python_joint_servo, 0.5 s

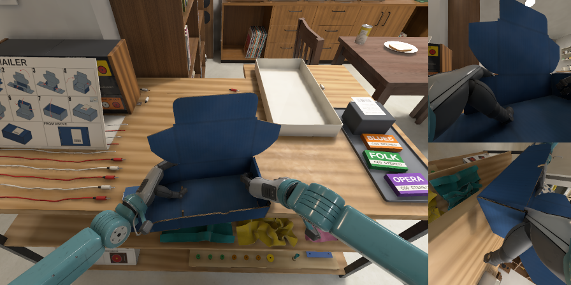R joints 26 38 -47 118 11 -51 -40, 501 -147 39, 76 -27 -59, 20 96 -18, 70, tips 15 4 124, 21 90 126, 4 90 125. L joints 15 32 -40 94 45 7 28, 512 93 32, 41 -77 -49, -83 -9 -55, 58, tips 16 -11 121, 21 -84 125, 4 -85 126. Torso joints 297. Base. Head 0 46. Camera 151 1 554, 70 0 -72, 0 -100 0
right.servo_j([0.448, 0.669, -0.822, 2.056, 0.195, -0.890, -0.691])
right.gripper.move(0.070)
right.move_thumb(0.015, 0.004, 0.124)
right.move_index(0.021, 0.090, 0.126)
right.move_middle(0.004, 0.090, 0.125)
left.servo_j([0.266, 0.562, -0.691, 1.633, 0.779, 0.120, 0.492])
left.gripper.move(0.058)
left.move_thumb(0.016, -0.011, 0.121)
left.move_index(0.021, -0.084, 0.125)
left.move_middle(0.004, -0.085, 0.126)
torso.move(0.297)
base.move(0.000, 0.000, 0.000)
head.move(0.000, 0.800)

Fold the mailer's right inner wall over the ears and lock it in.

right.servo_j([0.432, 0.667, -0.817, 2.034, 0.178, -0.870, -0.702])
right.gripper.move(0.069)
right.move_thumb(0.016, 0.005, 0.124)
right.move_index(0.021, 0.089, 0.126)
right.move_middle(0.004, 0.086, 0.125)
left.servo_j([0.271, 0.561, -0.703, 1.619, 0.775, 0.121, 0.489])
left.gripper.move(0.070)
left.move_thumb(0.007, 0.001, 0.120)
left.move_middle(0.004, -0.084, 0.126)
torso.move(0.296)
head.move(0.001, 0.801)
